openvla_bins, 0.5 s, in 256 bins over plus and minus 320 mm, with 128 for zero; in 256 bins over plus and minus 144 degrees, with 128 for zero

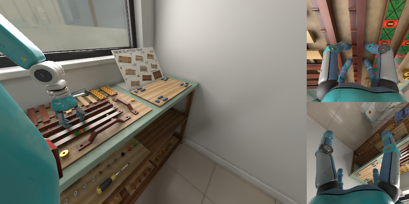R 291 -128 89, 0 85 53, -74 -35 57, 126, tips 0 -73 123, 72 0 123, 0 72 123, -72 0 123. L -355 83 457, -1 85 52, 100 -2 5, 47, tips 0 30 123, 30 0 123, 0 -30 123, -30 0 123. Base. Head 42 32. Camera 333, 0 -85 -53

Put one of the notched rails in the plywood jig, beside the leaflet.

128 128 128 128 128 128 255 128 128 128 128 128 128 128 128 128 128 128 128 128 128 128 128 128 128 80 128 126 128 126 128 128 128 130 128 130 128 128 128 128 128 128 128
